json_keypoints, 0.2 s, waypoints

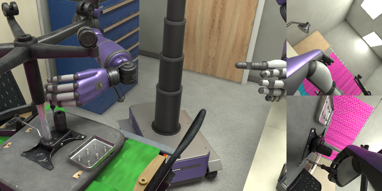R 442 -719 905, -45 -88 -18, 88 -47 11, 26, tips 27 55 217, 37 106 219, 8 109 219, -21 105 212, -48 107 191. L 754 12 1080, -18 -98 10, -96 15 -24, 168, tips 26 18 216, 37 -182 218, 7 -183 219, -22 -184 213, -49 -181 180. Camera 1647 -705 1605, -81 26 -52, 29 96 2
{"right": {"points": [495.7, -613.8, 926.2, 421.9, -708.2, 902.0, 462.6, -729.9, 907.3], "thumb": [27.1, 55.0, 217.5], "index": [37.1, 106.1, 219.2], "middle": [7.6, 109.3, 219.0], "ring": [-21.4, 104.9, 212.2], "little": [-48.3, 106.6, 190.9]}, "left": {"points": [775.7, 129.6, 1068.2, 663.7, 26.7, 1057.9, 843.9, -2.2, 1102.8], "thumb": [26.3, 18.5, 216.2], "index": [36.8, -182.3, 218.3], "middle": [7.0, -182.9, 219.3], "ring": [-21.9, -184.0, 212.7], "little": [-49.1, -180.7, 180.0]}}

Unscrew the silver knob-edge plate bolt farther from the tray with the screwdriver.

{"right": {"points": [495.7, -613.8, 934.4, 428.4, -711.7, 910.9, 456.1, -726.4, 914.4], "thumb": [28.6, 82.9, 208.5], "index": [36.0, 87.0, 212.4], "middle": [7.9, 103.9, 217.1], "ring": [-20.4, 102.0, 211.2], "little": [-48.5, 107.3, 190.9]}, "left": {"points": [775.8, 129.5, 1068.4, 663.9, 26.6, 1057.9, 844.1, -2.3, 1103.0]}}
